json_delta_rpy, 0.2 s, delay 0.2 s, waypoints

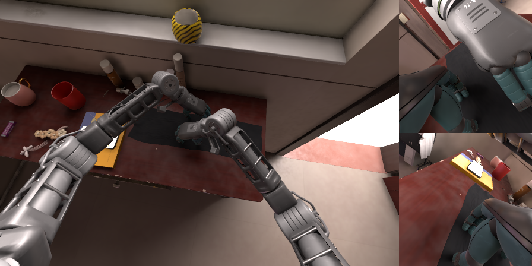R 431 87 775, 0 0 -100, 3 100 0, 46, tips 16 16 124, 21 76 125, 4 77 125, -12 78 122. L 538 78 775, 0 -1 -100, 4 100 -1, 46, tips 15 -16 124, 21 -77 125, 4 -77 125, -12 -78 122. Camera 216 9 1450, 36 6 -93, 17 -99 0

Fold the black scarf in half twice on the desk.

{"right": {"position": {"x": -1.0, "y": -1.3, "z": -3.6}, "rotation": {"roll": -0.8, "pitch": 0.1, "yaw": -0.6}, "grip": 0.39, "thumb": {"thumb_x": -1.0, "thumb_y": 5.0, "thumb_z": 0.0}, "index": {"index_x": 0.0, "index_y": -4.5, "index_z": 0.0}, "middle": {"middle_x": 0.0, "middle_y": -4.0, "middle_z": 0.0}, "ring": {"ring_x": 0.0, "ring_y": -5.0, "ring_z": 0.0}}, "left": {"position": {"x": -1.5, "y": 1.1, "z": -5.4}, "rotation": {"roll": 0.7, "pitch": 0.2, "yaw": 0.5}, "grip": 0.40, "thumb": {"thumb_x": 0.0, "thumb_y": -5.0, "thumb_z": 0.0}, "index": {"index_x": 0.0, "index_y": 4.0, "index_z": 0.0}, "middle": {"middle_x": 0.0, "middle_y": 4.0, "middle_z": 0.0}, "ring": {"ring_x": 0.0, "ring_y": 5.0, "ring_z": 0.0}}}
